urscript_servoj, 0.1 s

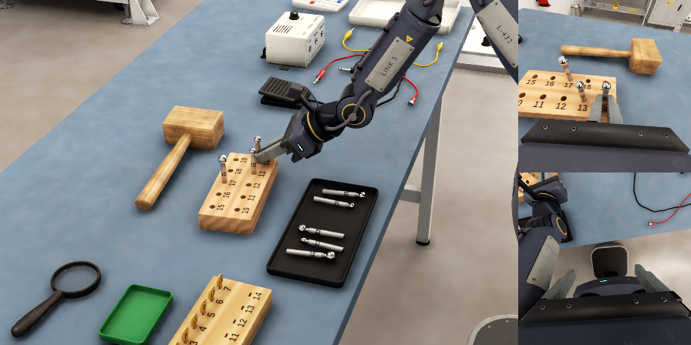R joints -32 29 20 83 -22 86 56, 375 38 291, 0 0 -100, 0 -100 0, 110. L joints -29 55 -38 104 17 -24 2, 637 213 55, 80 16 -58, 20 -98 0, 9. Torso joints 526. Camera 60 1336 872, 38 -73 -56, -90 -44 -5
servoj([-0.5586, 0.5075, 0.3569, 1.4473, -0.3869, 1.5072, 0.9805]) # right
rq_move(0) # right
servoj([-0.5064, 0.9650, -0.6582, 1.8185, 0.2958, -0.4257, 0.0385]) # left
rq_move(234) # left
set_torso([0.526])

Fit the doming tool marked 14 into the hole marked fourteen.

servoj([-0.5588, 0.5074, 0.3571, 1.4465, -0.3868, 1.5082, 0.9804]) # right
servoj([-0.5029, 0.9656, -0.6546, 1.8185, 0.2966, -0.4295, 0.0355]) # left
rq_move(204) # left
